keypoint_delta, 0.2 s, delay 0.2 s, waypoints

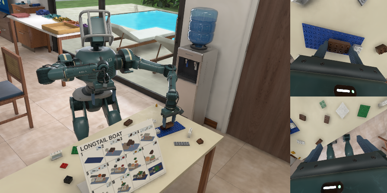R -198 699 1270, 0 100 0, -89 0 -46, 110. L 207 907 1377, 0 100 0, -84 0 -54, 62. Base. Camera 967, 3 46 89, 100 -6 0

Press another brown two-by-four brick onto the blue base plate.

R500500500 L502504500515500510485500490 B500500500
